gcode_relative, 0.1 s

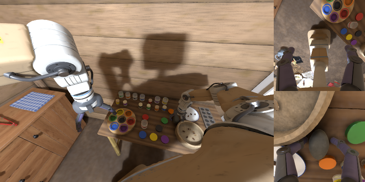R 265 -563 15, 0 0 -100, 70 72 0, 58, tips 0 -38 146, 0 36 146. L 347 -16 391, 0 0 -100, 0 -100 0, 126, tips 0 75 146, 0 -74 147. Base. Head -32 42. Camera 86 -48 745, 63 -39 -67, -53 -85 0

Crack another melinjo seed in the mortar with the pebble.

T1 G91 G1 X0.0 Y0.0 Z0.0 A0.0 B0.0 C0.0 S63.4
